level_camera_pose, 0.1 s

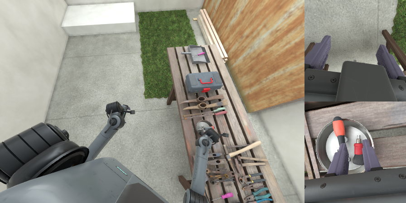R 455 851 63, 43 89 14, 15 8 -99, 30. L -198 762 184, 9 99 5, 25 -7 97, 94. Base. Camera 1660, 0 93 36, 100 0 0
R614713266543589514515508401030 L451691296509599505525493597094 B500500500

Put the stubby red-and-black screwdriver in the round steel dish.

R610704265551585512515505401070
